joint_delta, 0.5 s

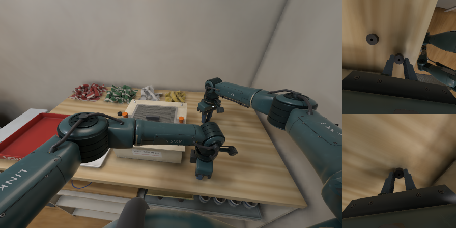R joints 76 34 -89 49 -95 77 -2, 599 -324 29, 1 0 -100, -31 95 0, 25. L joints 79 -19 -104 74 -97 77 -19, 330 -179 35, 0 1 -100, -92 40 0, 26. Torso joints 415. Base. Camera 112 -19 532, 74 -17 -65, -22 -98 0

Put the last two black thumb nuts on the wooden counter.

R492493500485500492490475 L485501488490492484491475 B500500500
